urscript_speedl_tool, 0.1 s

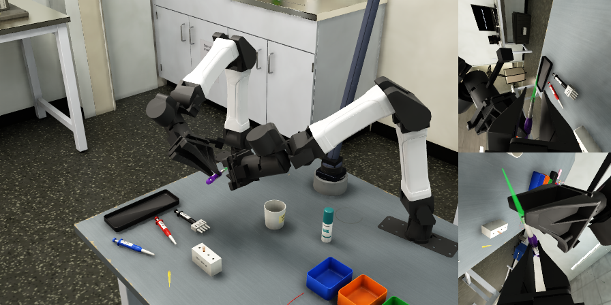R -48 665 1092, 46 37 -81, 65 -76 2, 12. L -14 688 1154, -80 42 43, 26 89 -38, 30. Camera 1713, -1 49 87, 100 2 0

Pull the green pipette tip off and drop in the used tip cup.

speedl(in_tool([0.000, 0.000, 0.000, 0.00, 0.00, 0.00]), a=5) # right
rq_move(248) # right
speedl(in_tool([-0.002, 0.003, 0.006, 0.00, 0.00, 0.00]), a=5) # left
rq_move(153) # left
